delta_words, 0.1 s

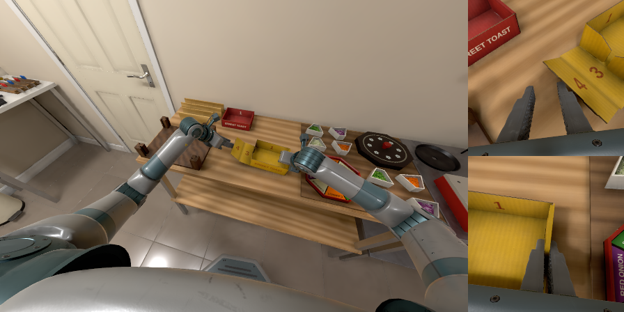R 254 601 453, 7 81 58, 95 12 -28, 6. L -18 581 554, 55 74 39, 63 -6 -77, 36. Base. Camera 625, 0 77 63, 100 0 0

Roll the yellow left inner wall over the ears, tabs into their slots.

R left 7 away 1 tipnear 2 ccw 1 tipright 5 close 1 L right 31 up 23 near 17 tipnear 5 ccw 11 tipright 2 open 1 B500500500
